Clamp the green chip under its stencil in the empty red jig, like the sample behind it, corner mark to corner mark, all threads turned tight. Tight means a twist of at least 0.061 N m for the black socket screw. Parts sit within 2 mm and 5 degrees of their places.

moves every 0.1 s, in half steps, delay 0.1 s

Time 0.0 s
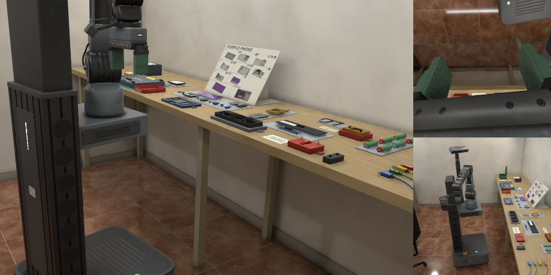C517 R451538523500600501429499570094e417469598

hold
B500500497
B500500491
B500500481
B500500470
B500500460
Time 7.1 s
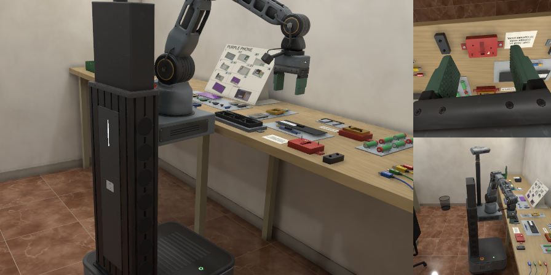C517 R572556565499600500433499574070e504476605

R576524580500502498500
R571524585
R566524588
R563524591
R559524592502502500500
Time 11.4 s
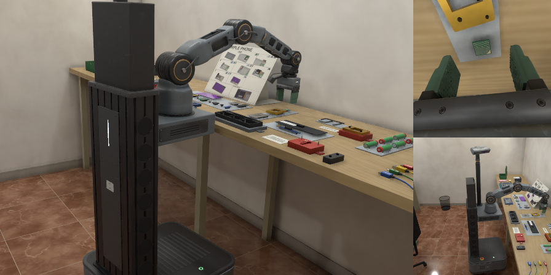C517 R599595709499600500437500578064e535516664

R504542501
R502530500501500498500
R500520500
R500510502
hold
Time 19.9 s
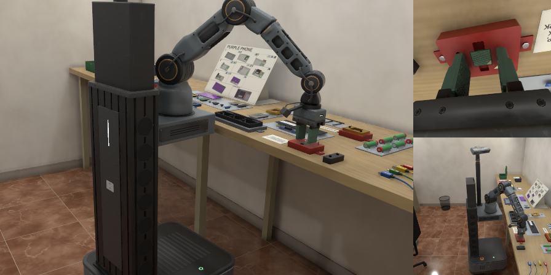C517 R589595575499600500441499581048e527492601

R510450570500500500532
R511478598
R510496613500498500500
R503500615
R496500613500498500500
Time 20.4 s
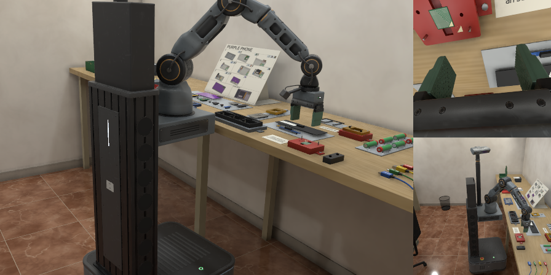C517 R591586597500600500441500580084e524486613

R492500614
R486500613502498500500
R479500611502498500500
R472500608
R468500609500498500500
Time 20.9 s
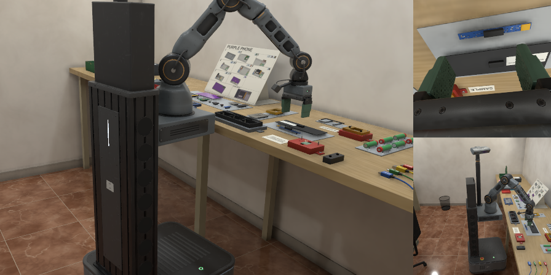C517 R588586626500600500440500580084e521483625

R461500607
R456500604502498500500
R450500602502498500500
R445500599
R437500594500498502500
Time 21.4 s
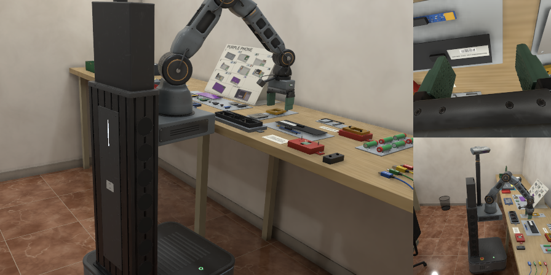C517 R576586654500600499438501579084e514480636

R434502589
R437512578502498500500
R445524561502498500500
R468532535
R488534511
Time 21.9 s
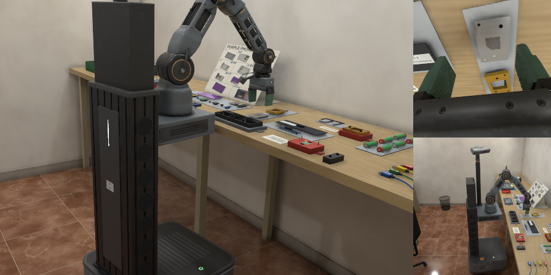C517 R561589674501600499437501578084e510479643

R500522500
R500508500
R500500500
hold
hold
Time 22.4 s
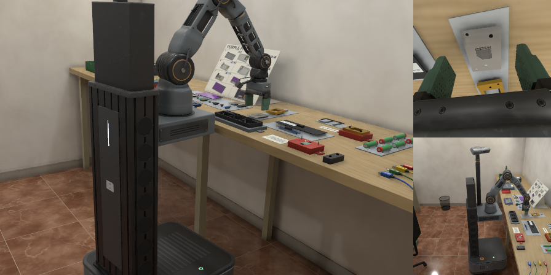C517 R560593674500600500437500578084e511481644

hold
R505512505500502500481
R513524509500506500500
R513536511
R510538508500504500500
R505534505
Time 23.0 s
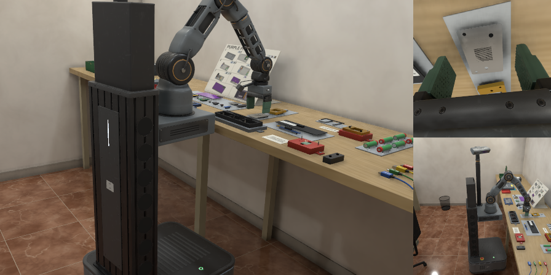C517 R562599676500600500439500579074e516485647

R500524502
R500512500
hold
hold
hold
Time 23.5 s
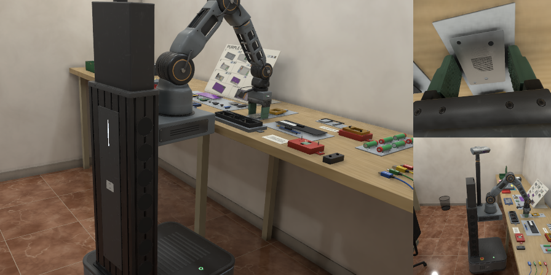C517 R562603676500600500440500580065e518486649

R500498500500500500497
hold
R500500500
R500500500500500500497
R500500500500500500497
hold
R500500500500500500497
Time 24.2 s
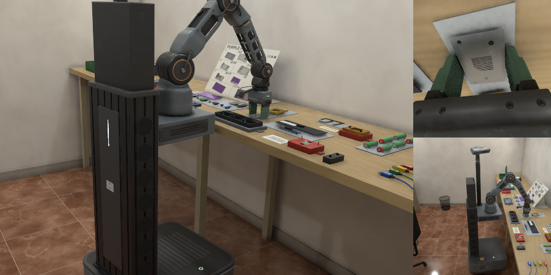C517 R562603676500600500440500580059e518486649

hold
R500500500500500500497
hold
R500498500
R500484500
R500470500
R500464500
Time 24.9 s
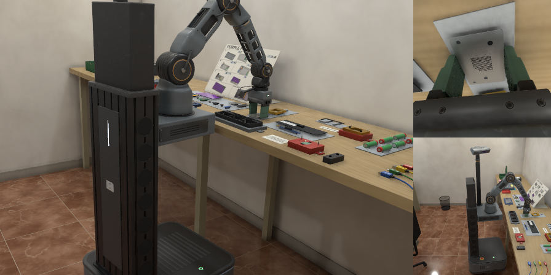C517 R563601676500600500440500580056e516485648

R500468500
R500480500
hold
hold
hold
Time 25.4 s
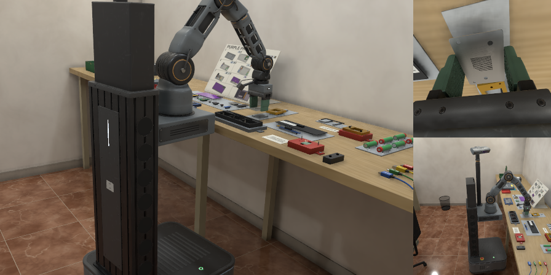C517 R562595676500600500440500580056e514483646

hold
R500482500
R503466497500498500500
R516456481500488500500
R533458461500478500500
R545472443500470500500
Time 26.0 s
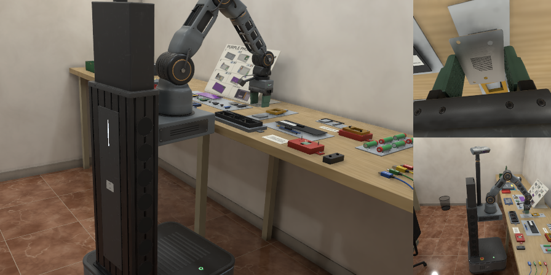C517 R565589674500600500436500576056e511480642

R551488433500464500500
R552500429498462500500
R551502425498460500500
R546500422500460500500
R541500419500462500500
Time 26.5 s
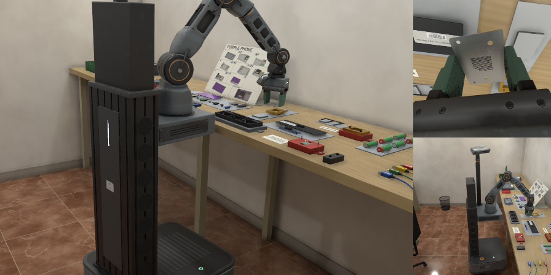C517 R578586656499600500414499551056e517482635

R538500416500462500500
R536500414498460500500
R533500411498460499500
R529500410498460499500
R524500407500462500500
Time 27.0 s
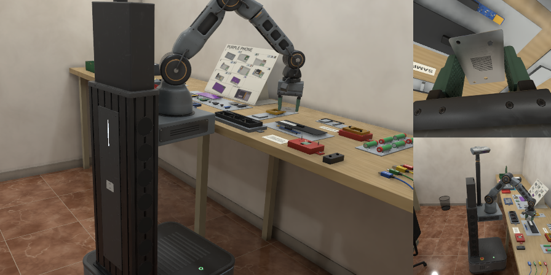C517 R587586633499600500402499518056e522484626

R521500406500462500500
R517500405500460500500
R513498404498460500500
R508500401498462500500
R503500400500462498500
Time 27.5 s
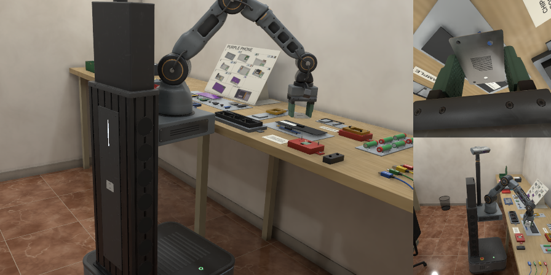C517 R592586608499600500401499483056e525487615

R498500402500460498500
R495500400498460500500
R491504401498462500500
R486510406500464500500
R487524431500474500500
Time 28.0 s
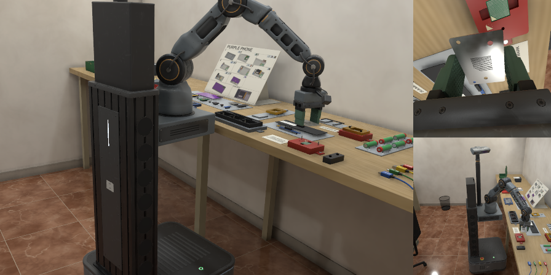C517 R591587582499600500413499450056e525489604

R492536459498484500500
R497540482498492500500
R500534494
R500520500
hold
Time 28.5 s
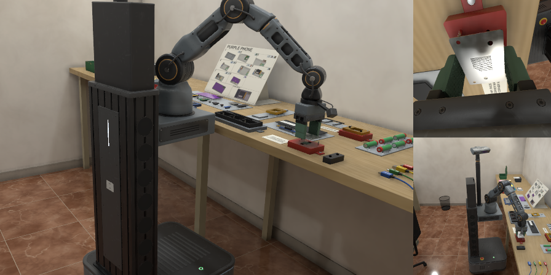C517 R590595574499600500419499441056e528494600

R500500502
hold
hold
R500506500
R499512502
R499514502
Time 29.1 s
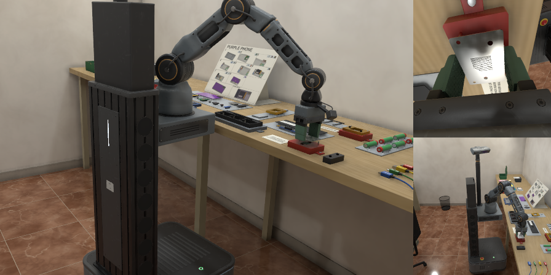C517 R590596575499600500419499441056e529494600

R500512500
R500516500
R500514500
R500508500
hold
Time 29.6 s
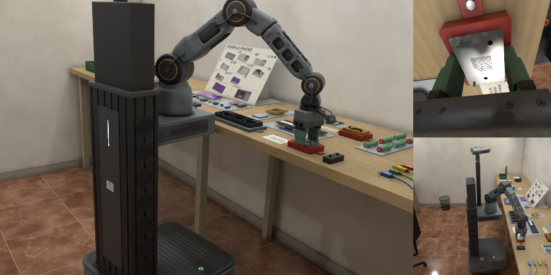C517 R590600575499600500419499441056e530496600

hold
R500502500500500500508
hold
hold
hold
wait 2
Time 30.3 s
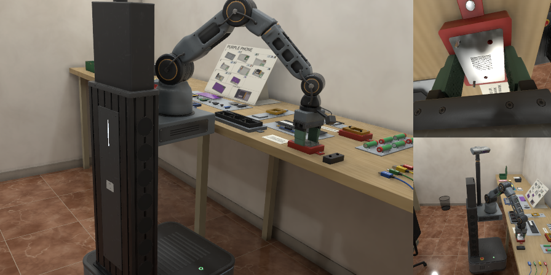C517 R590600575499600500419499441063e530496599

hold
hold
R500486502
R501466504500502500520
R505442511500504500500
R511430526500510500500
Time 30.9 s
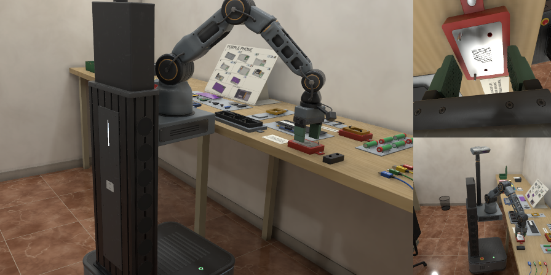C517 R590593576499600500418499442064e527493601

R523448556500522500500
R531476583500532500500
R533494599500536500500
R532498601500536500500
R526500601500538500500
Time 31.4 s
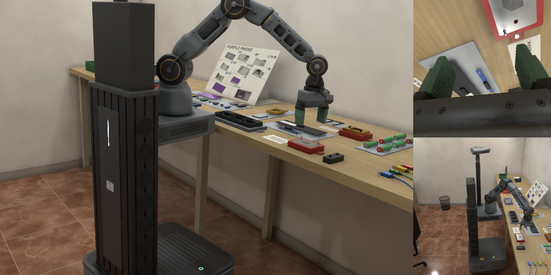C517 R597586596499600500406499466083e528490611

R522502602502538500500
R516500603501538498500
R512500604500538498500
R506500606500538500500
R502500607502536500500
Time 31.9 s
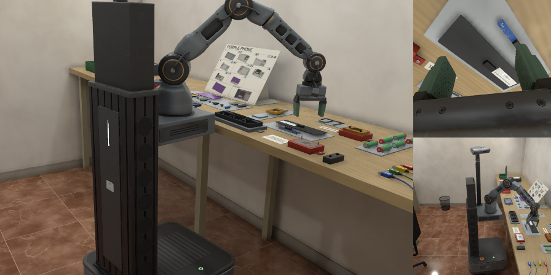C517 R601586623500600499400500500083e530490623

R498500606502536500500
R494500605502538500500
R490500606502538500500
R485500605502538500500
R479500604500538500500
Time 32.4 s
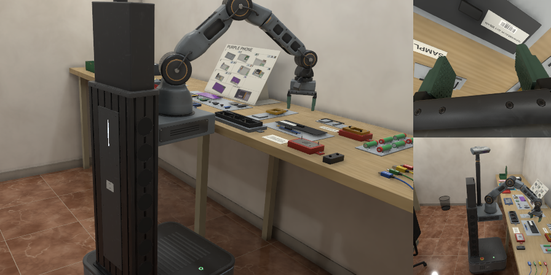C517 R599586651500600500406500533083e529491635

R475500603500538502500
R470500602502536501500
R466500602502536500500
R462500601502538500500
R457500598502538500500
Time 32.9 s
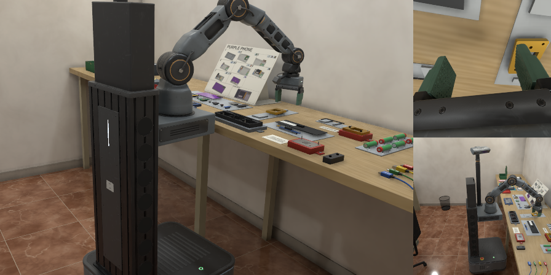C517 R591586678500600500422500562083e526492647

R456506588500536502500
R460514576500530502500
R475524546500518500500
R490528517
R499520502502502500500
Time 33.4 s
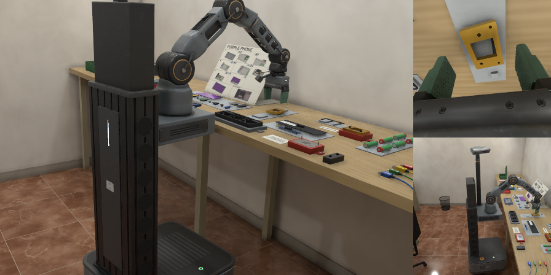C517 R583590693500600499437501578083e524494654

R502508500
hold
hold
hold
hold
R505512505500492500481
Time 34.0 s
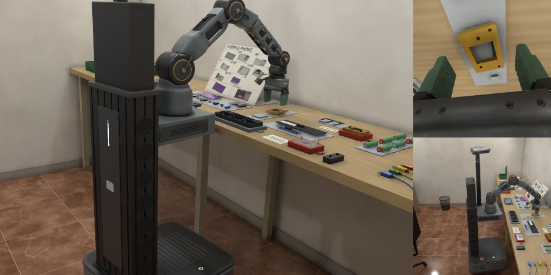C517 R583592693500600500437500578083e524494654

R511526510500484500500
R513540511500484500500
R511542510500488500500
R505534505
R502524501500498500500
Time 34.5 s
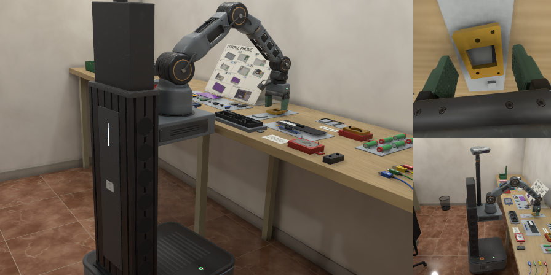C517 R585600695500600500429500571067e528500657

R500512500
hold
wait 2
R500500500500500500496
hold
hold
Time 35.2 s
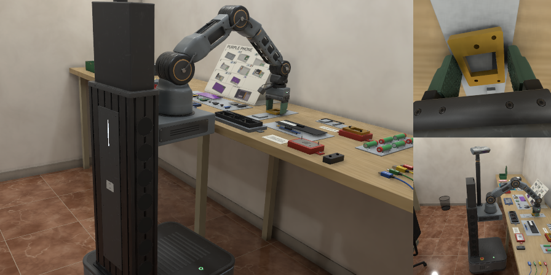C517 R585602695500600500429500571064e529501658

hold
R500500500500500500496
hold
R500500500500500500496
hold
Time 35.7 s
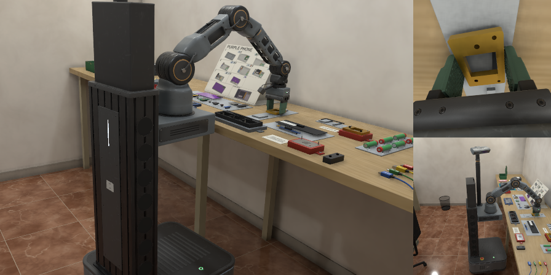C517 R585602695500600500429500571056e529501658

R500500500500500500496
hold
R500492500
R500476500
R500464500
R500462498
R500472498
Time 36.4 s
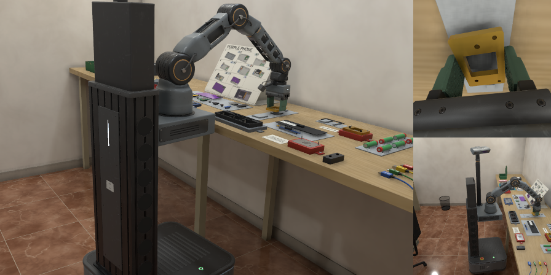C517 R585597695500600500429500571056e527498656

hold
hold
hold
hold
R500482500
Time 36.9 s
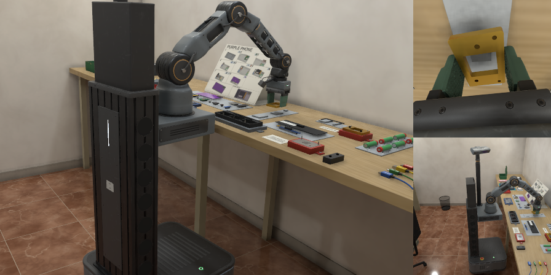C517 R585594695500600500429500571056e526498656

R503466495500502500500
R515458471500512500500
R529464445500524500500
R538478422500532500500
R540492413500536500500
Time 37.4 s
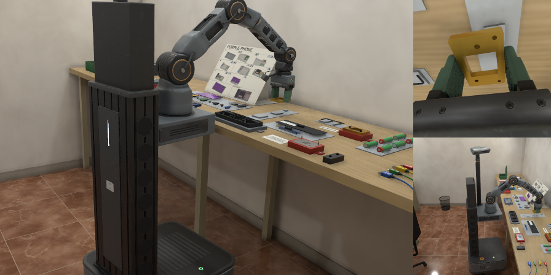C517 R590586685500600500440500580056e526494650

R536500408500538502500
R534500407500540500500
R531500403498538500500
R527500404498538500500
R523500403500538500500
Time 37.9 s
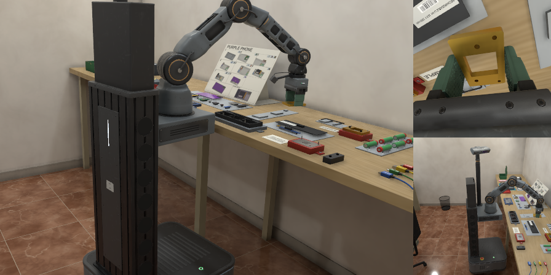C517 R599586661499600500472500596056e530493639

R518498402500538500500
R514498401500538500500
R510500402498540500500
R506500403498540500500
R502500402500538500500
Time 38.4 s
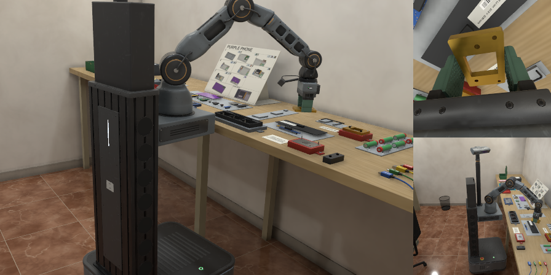C517 R603586635499600500507500600056e531492628

R498500403500538500500
R494500403500538500500
R490500404498538500500
R488498404498538500500
R484498405498538500500
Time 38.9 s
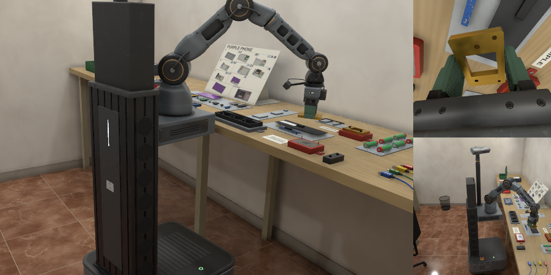C517 R601586610499600500541500591056e530491617

R478500406500538500500
R474500407500538500500
R473500410500538500500
R469500411498538500500
R466504416498538500500
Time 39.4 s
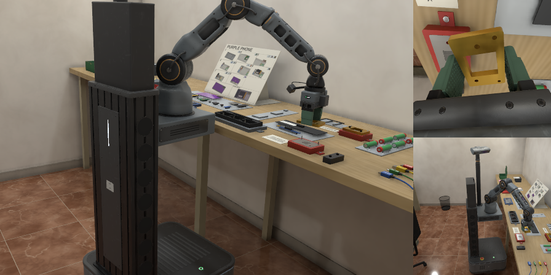C517 R594586586499600501570500572056e527490606

R470518431500530500500
R477532452500522500500
R490538476
R498532492498504500500
R500520500
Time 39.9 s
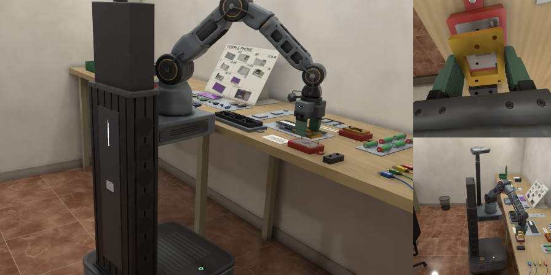C517 R590594575499600500581501559056e527493601

hold
hold
hold
R500506500
R500512500
R500516500
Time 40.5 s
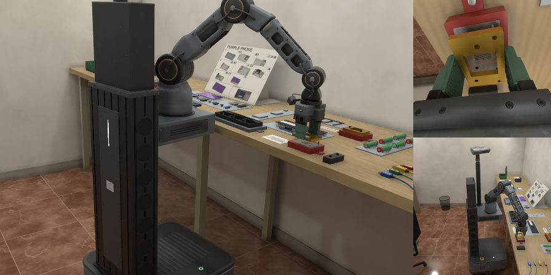C517 R590595575499600500581501559056e528494600

R500514500
R500514500
R500514500
hold
hold
